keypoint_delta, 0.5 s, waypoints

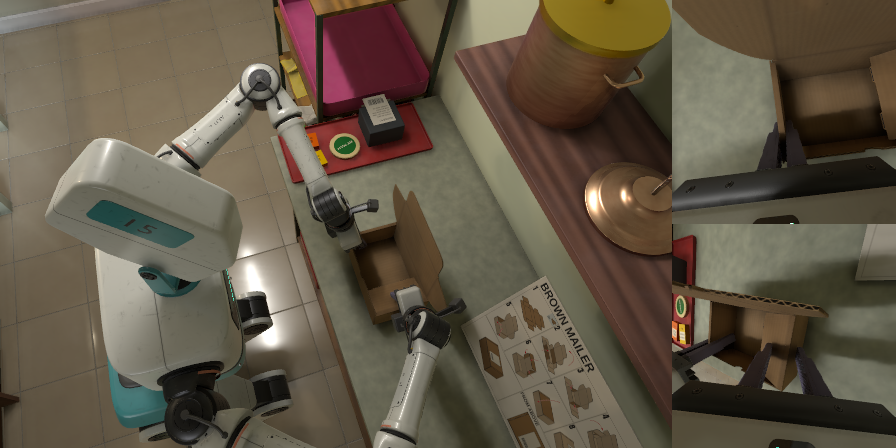R 177 1150 368, -8 88 47, 28 47 -83, 44. L 91 1195 556, 33 94 10, 30 0 -96, 8. Base. Camera 1215, 2 89 45, 100 -2 0

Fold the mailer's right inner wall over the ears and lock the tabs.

R458512528553540445555501441 L502501500496500506501500491 B500500500
